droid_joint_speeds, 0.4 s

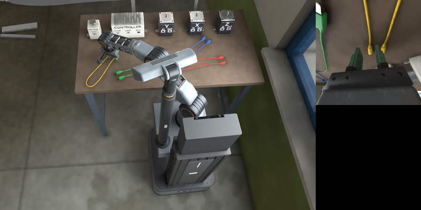R joints -49 42 68 -11 68 81, 463 407 890, 15 -9 -98, 48 88 0, 34. Torso joints 386. Base. Camera -526 281 2163, 45 -7 -89, -11 -99 3

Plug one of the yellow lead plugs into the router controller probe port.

[0.00, 0.02, -0.03, 0.00, 0.01, 0.06, 0.71, 0.000, 0.000, 0.000, 0.000]
